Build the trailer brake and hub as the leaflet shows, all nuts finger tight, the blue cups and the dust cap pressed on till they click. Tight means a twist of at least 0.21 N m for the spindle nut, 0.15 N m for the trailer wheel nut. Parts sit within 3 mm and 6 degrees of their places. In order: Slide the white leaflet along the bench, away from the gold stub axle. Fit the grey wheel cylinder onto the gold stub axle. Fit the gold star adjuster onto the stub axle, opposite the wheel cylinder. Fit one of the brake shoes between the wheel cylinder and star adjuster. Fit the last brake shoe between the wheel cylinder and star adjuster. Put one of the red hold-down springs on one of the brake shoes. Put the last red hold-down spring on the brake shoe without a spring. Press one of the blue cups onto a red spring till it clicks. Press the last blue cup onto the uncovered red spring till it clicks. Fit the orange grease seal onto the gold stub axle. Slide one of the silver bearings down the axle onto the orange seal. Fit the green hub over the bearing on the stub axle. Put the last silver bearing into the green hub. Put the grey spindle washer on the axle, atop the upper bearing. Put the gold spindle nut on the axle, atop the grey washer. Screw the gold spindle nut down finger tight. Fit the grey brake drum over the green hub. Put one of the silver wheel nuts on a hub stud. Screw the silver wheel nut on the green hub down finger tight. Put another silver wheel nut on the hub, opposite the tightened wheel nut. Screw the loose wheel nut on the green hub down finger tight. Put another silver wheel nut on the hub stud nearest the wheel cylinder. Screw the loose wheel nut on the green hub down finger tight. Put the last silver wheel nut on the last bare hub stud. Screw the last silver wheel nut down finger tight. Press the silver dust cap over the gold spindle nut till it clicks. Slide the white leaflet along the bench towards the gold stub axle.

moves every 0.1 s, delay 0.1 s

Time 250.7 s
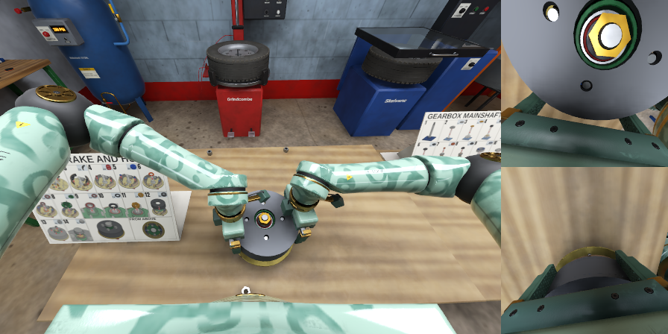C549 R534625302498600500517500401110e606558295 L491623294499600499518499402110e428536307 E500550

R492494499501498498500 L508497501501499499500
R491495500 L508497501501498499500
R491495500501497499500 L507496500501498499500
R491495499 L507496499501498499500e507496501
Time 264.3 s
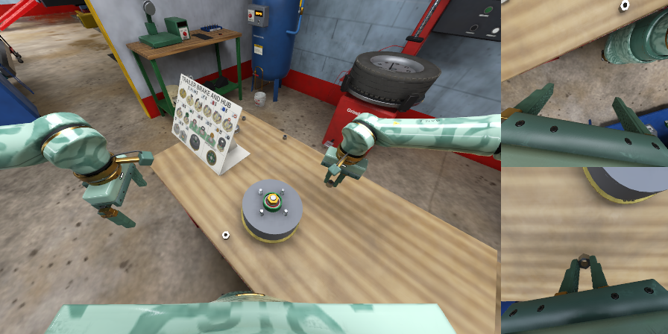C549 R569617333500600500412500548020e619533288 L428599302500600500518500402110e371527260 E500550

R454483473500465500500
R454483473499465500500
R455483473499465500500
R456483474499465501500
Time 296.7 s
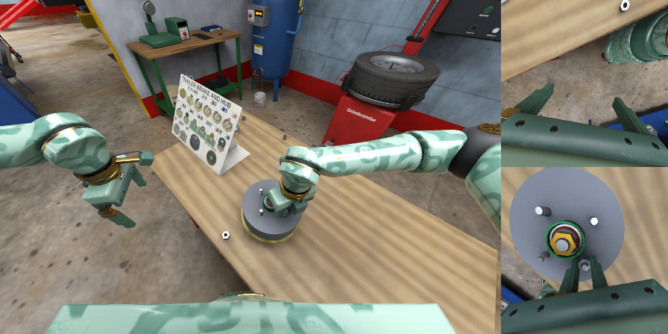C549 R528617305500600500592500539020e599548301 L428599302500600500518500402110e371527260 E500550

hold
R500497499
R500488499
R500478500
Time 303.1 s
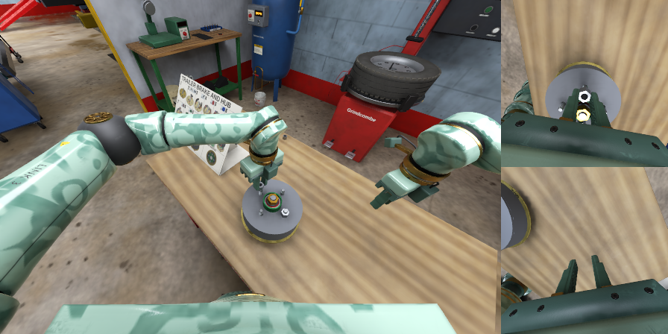C549 R589599305500600500593500538027e639536254 L510607323500600499580501559020e440548308 E500550

hold
L500500500
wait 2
L502501498501500500500
L504504497502500500500
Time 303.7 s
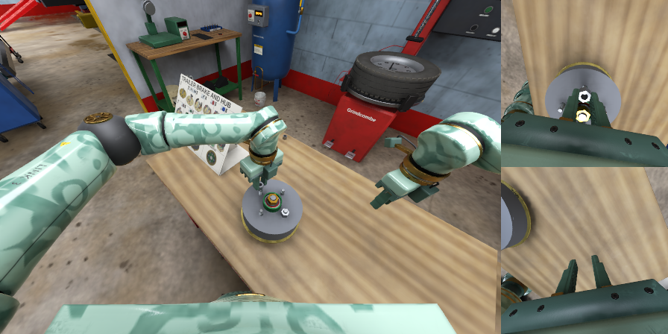C549 R589599305500600500593500538027e639536254 L510607324500600499580501559020e440548308 E500550

L503507497
L501509499
L499512500
L500513500
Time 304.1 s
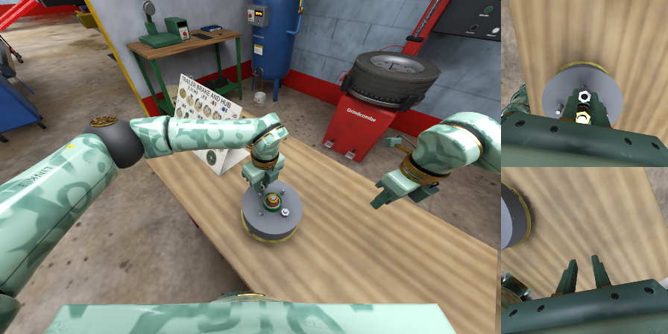C549 R589599305500600500593500538027e639536254 L511611323500600501580500559020e441550307 E500550

L500508499
hold
hold
L500500499500500500510
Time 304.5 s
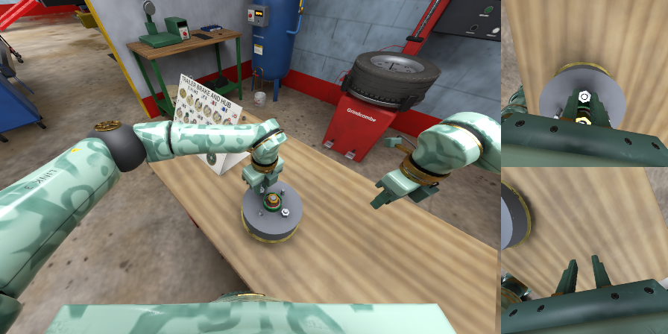C549 R589599305500600500593500538027e639536254 L511614323499600501580500559020e441552307 E500550

L500500499500500500506
L500500500
hold
L500497500
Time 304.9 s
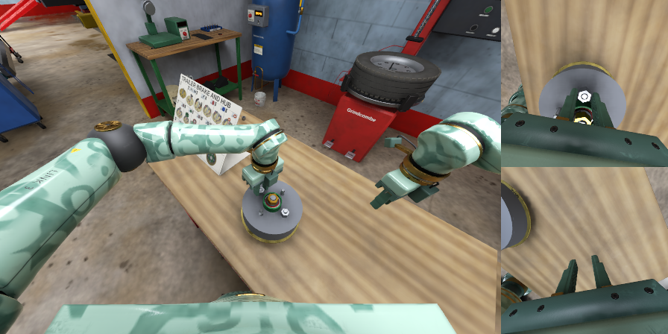C549 R589599305500600500593500538027e639536254 L511614323499600501580500559026e441552307 E500550

L499492500499500499500
L499491500499488499488
L499495500500467500500
L500499499500452500500
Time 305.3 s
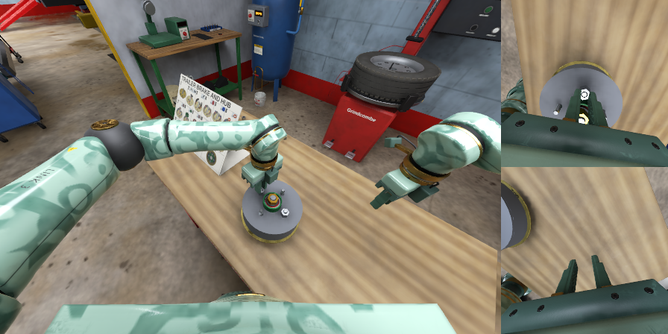C549 R589599305500600500593500538027e639536254 L511611323500600500572500569014e440551307 E500550

L500500499500447500500
L500500500500447500500
L500500500500447500500
L500500499500447500500
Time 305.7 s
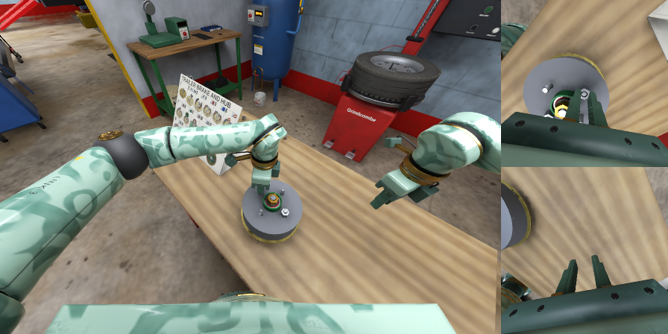C549 R589599305500600500593500538027e639536254 L511611323500600500504500600014e440557306 E500550

L500500499500447500500
L500500499500458500500
L500500500500479500500
hold
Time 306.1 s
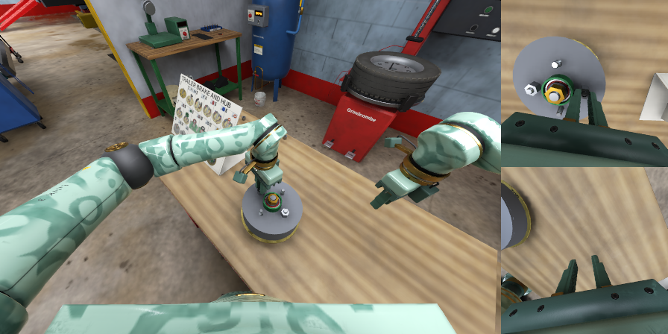C549 R589599305500600500593500538027e639536254 L511611323500600499444501583014e441562304 E500550

hold
hold
L499505499
L499509498500504500500
L499507499500522500500
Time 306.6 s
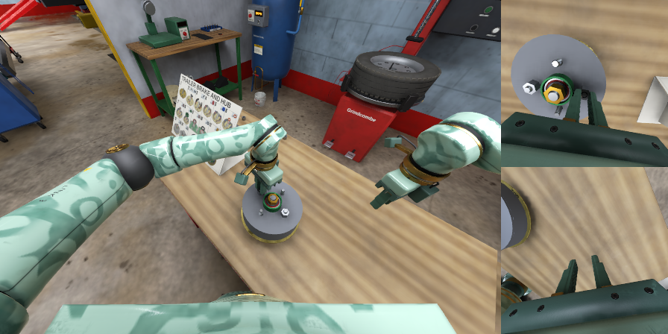C549 R589599305500600500593500538027e639536254 L511612323500600500441501580014e441563304 E500550

L499507499500542501500
L499507499500552501500
L499507499500555501500
L499507499500555501500
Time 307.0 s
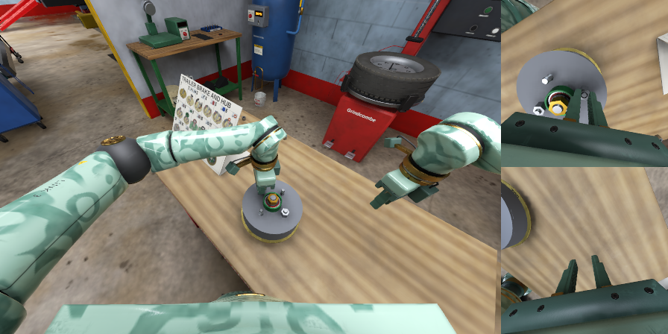C549 R589599306500600500593500538027e639536254 L511612323501600500496500600014e441559305 E500550

L499507499500555501500e500492502
L499507499499555501500
L498507499499555501500
L498507499500555500500
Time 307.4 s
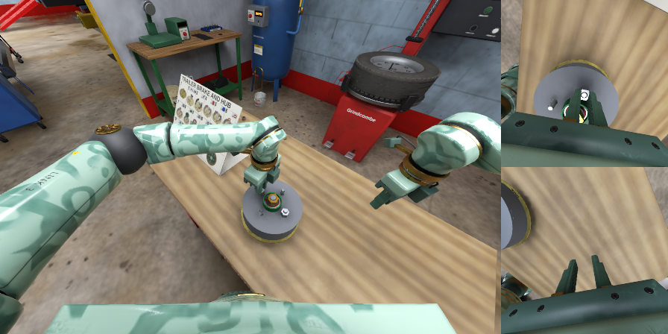C549 R589599306500600500593500538027e639536254 L511613323500600500569500573014e441554307 E500550

L498507500500555500500
L498507500500555501500
L498507500500555501500
L498507500500555501500
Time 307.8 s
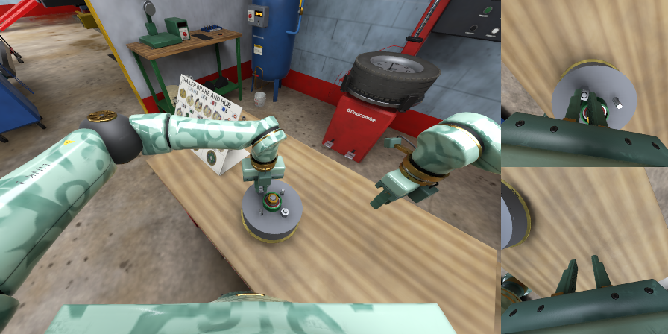C549 R589600306500600500593500538027e639536254 L511613323501600500599499511014e441547308 E500550

L498507500500554501500
L498507500500554501500
L498507500500555501500
L498507500500555501500
